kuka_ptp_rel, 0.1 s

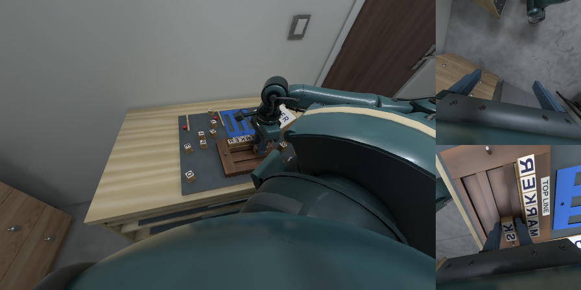R joints 102 114 -104 137 -95 92 -33, 228 -420 55, 0 0 -100, 83 -56 -1, 31. L joints 100 89 -86 114 -84 102 -82, 349 431 147, 1 -1 -100, -95 30 -1, 110. Torso joints 366. Base. Head -46 46. Camera 85 -58 435, 48 -50 -72, -72 -69 0

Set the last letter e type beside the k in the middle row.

R: PTP_REL {A1 0.18, A2 0.00, A3 0.81, A4 0.05, A5 0.66, A6 0.71, A7 0.01}
R: GRIP(35.7)
